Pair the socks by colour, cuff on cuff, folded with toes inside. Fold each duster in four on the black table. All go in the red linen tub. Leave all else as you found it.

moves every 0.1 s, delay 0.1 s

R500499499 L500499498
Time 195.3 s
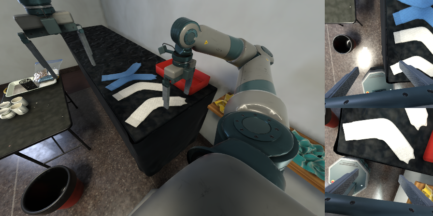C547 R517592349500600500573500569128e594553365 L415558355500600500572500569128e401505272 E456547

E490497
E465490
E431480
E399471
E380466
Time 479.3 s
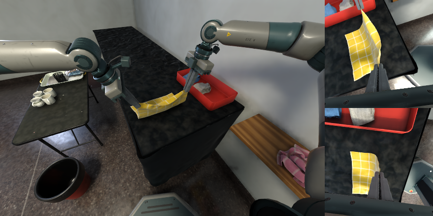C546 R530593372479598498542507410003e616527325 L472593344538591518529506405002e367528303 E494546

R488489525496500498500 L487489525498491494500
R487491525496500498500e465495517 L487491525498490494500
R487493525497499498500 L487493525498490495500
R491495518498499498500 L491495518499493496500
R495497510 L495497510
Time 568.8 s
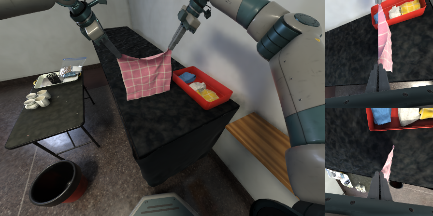C546 R510557416451586512524527407002e586524338 L449557391527586543548527416002e372512300 E494546

R507522483 L506522484
R508522479 L508522480
R510522476 L510522476
R511522473 L511523473
R512522472 L512522471
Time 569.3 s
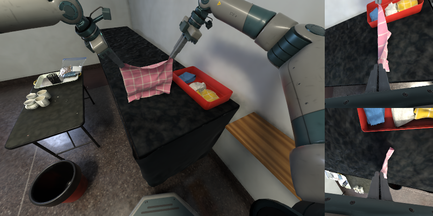C546 R513567409451586513523527407002e596529336 L452567384527586543548527416002e370514299 E494546

R512522470e530512489 L512522471
R512522470e529511488 L512522471
R511522471e527511488 L511522471e496504498
R511523472499499500500e524511489 L511523472499501500500e498503499
R511523473499499499500 L511523473498501500500
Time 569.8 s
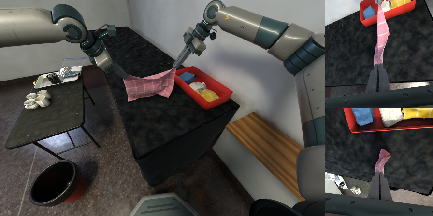C546 R518576399451586513523527407002e609534331 L456576374527586543548527416002e367516297 E494546

R511523473499499498500 L511523473497501501500
R510523472499499498500 L510523473
R511523472499499498500 L511523472497501501500
R511522472499499498500 L511523472
R511521473499499497500 L511522472497501501500
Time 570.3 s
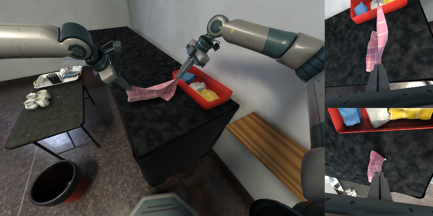C546 R522585389452587511525526407002e617537326 L460585364527587541547525415002e366517298 E494546

R510521473 L510521473
R510521474499499497500 L510520474497501501500
R510520475498499498500 L510520475
R509519476498498498500 L510519476497501501500e504504507
R509518477497498498500 L509518477497501500500e504504506
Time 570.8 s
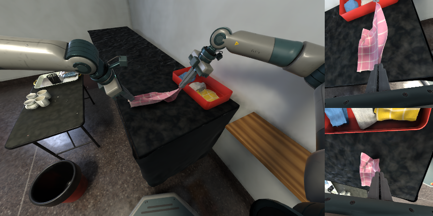C546 R526594379455589510527523406002e624540322 L464594354526589538545523414002e367520300 E494546

R509517478 L508517478
R508516478497499499500 L508516478497501499500
R508515479497499499500 L508515479
R507513480497499499500 L507513480497502499500
R505509486 L505510486
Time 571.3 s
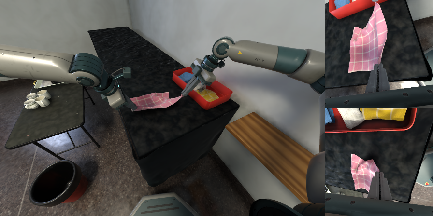C546 R529601371457590506528520406002e628543319 L467601346527590534545520413002e368522302 E494546

L503505492
R501501496
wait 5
R499499499 L499499499
R498499499 L498499499
hold
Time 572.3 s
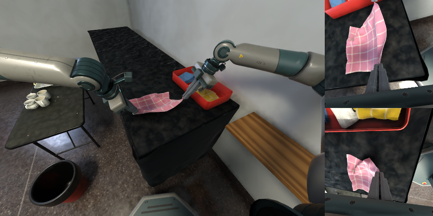C546 R530603368457590504529518406002e629545318 L468603343528590532543518412002e369523303 E494546

hold
hold
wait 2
R502504493501496498500 L502504492500503501500
R505509486501493496500 L504509486499507503500
R508513481501490495500 L506514481498510504500
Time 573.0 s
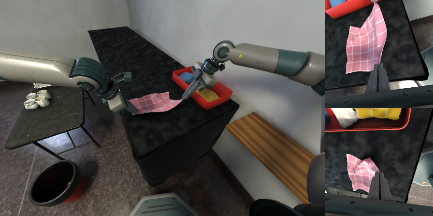C546 R529603368457590504530518406002e629545318 L468603343528590532543518412002e368523302 E494546

R509514480501489494500e501499499 L507515479497511505500
R509514480501488494500 L508515479497511505500
R509514480501488494500 L508514479497511505500
R508513480501488494500 L507514479497512505500
R508513480501488494500 L507513479496512505500e513499511
